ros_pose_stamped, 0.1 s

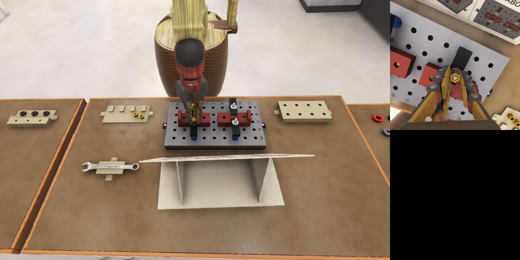R 465 23 107, 0 0 -100, 45 -89 0, 16. Base. Camera 958 61 709, -59 -4 -81, -2 100 -4
pose: {position: {x: 0.4654, y: 0.0228, z: 0.1072}, orientation: {x: 0.972, y: 0.233, z: 0.001, w: 0.002}}
gripper: {position: 0.0162}
base: {forward: 0.0000, left: 0.0000, turn_left: 0.000}

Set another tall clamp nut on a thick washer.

pose: {position: {x: 0.4648, y: 0.0234, z: 0.1059}, orientation: {x: 0.999, y: 0.054, z: -0.001, w: 0.003}}
gripper: {position: 0.0105}
base: {forward: 0.0000, left: 0.0001, turn_left: 0.000}
